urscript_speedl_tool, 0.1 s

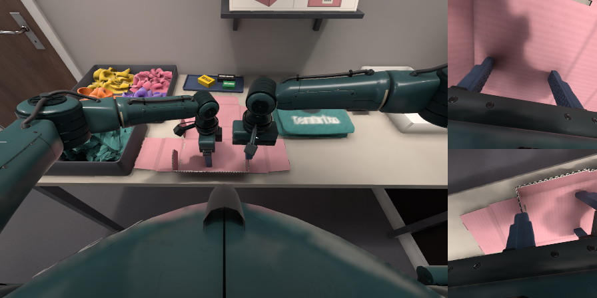R 77 440 324, -2 100 1, -100 -2 2, 0. L -50 516 389, 0 100 0, 0 0 100, 89. Base. Head 0 52. Camera 530, 0 79 62, 100 0 0

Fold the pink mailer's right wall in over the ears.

speedl(in_tool([-0.086, -0.004, 0.044, 0.02, -0.02, -0.01]), a=5) # right
rq_move(255) # right
speedl(in_tool([0.000, 0.000, 0.000, 0.00, 0.00, 0.00]), a=5) # left
rq_move(47) # left
set_base([0.000, 0.000, 0.00])
set_head([0.00, 0.00])
